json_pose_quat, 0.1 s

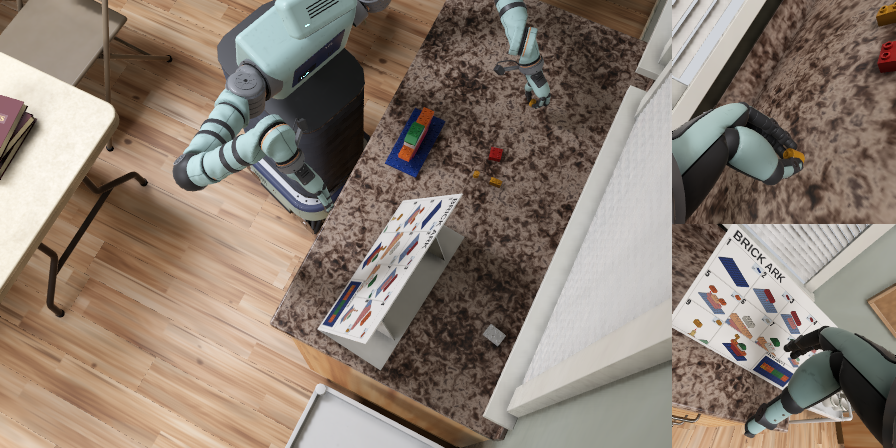R 476 -314 292, 0 0 -100, 100 0 0, 81, tips 13 -10 103, 18 89 104, 3 90 105. L 623 348 58, 0 0 -100, -100 3 0, 8, tips 13 -27 104, 18 -48 105, 3 -47 105. Base. Camera 1010 -648 1870, -27 19 -95, 69 73 -5
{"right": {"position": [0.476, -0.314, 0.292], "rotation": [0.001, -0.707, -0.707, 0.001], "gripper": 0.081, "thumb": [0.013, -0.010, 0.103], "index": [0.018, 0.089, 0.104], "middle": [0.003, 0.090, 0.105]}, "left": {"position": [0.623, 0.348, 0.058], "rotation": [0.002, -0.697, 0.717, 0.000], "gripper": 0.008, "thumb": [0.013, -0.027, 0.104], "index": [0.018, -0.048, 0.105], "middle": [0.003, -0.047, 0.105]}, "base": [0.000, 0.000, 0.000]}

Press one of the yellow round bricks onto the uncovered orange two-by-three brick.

{"left": {"position": [0.594, 0.309, 0.066], "rotation": [0.002, -0.691, 0.723, 0.000], "gripper": 0.000, "thumb": [0.014, -0.040, 0.099], "index": [0.017, -0.039, 0.102], "middle": [0.003, -0.042, 0.103]}}
